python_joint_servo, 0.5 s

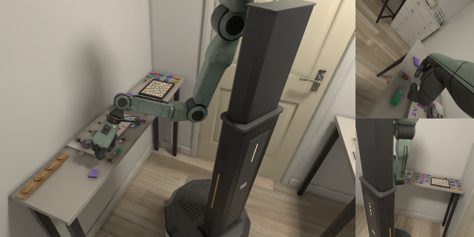R joints -63 8 100 25 -78 -61, 241 511 27, 21 12 -97, -51 86 0, 11, tips 23 35 128, 24 77 131, 8 53 89, -13 48 80. Torso joints 714. Base. Camera -522 680 787, 64 -48 -60, -58 -81 3
arm.servo_j([-1.106, 0.147, 1.748, 0.429, -1.357, -1.062])
arm.gripper.move(0.011)
arm.move_thumb(0.023, 0.035, 0.128)
arm.move_index(0.024, 0.077, 0.131)
arm.move_middle(0.008, 0.053, 0.089)
arm.move_ring(-0.013, 0.048, 0.080)
torso.move(0.714)
base.move(0.000, 0.000, 0.000)

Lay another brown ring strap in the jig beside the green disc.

arm.servo_j([-1.155, 0.099, 1.739, 0.410, -1.285, -1.043])
arm.move_middle(0.008, 0.053, 0.088)
